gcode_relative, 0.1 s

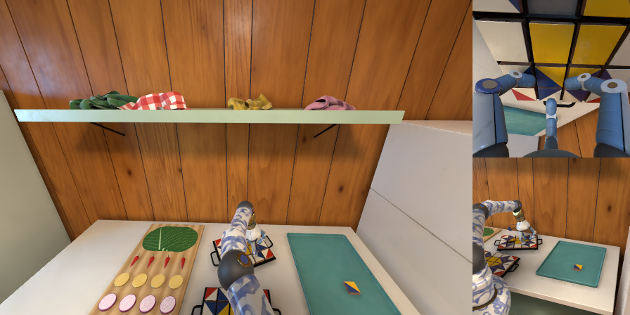R 691 76 38, 9 -24 -97, 99 -7 11, 43, tips 0 -35 136, 26 16 134, -19 11 130. Base. Camera 33 154 769, 94 3 -35, 4 -100 0

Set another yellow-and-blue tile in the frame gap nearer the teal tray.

G91 G1 X-0.4 Y-0.9 Z3.7 A0.0 B0.0 C0.0 S56.8
M100 (thumb) 0.0 -2.4 3.3
M100 (index) 2.9 1.3 3.0
M100 (middle) -5.9 3.3 4.5
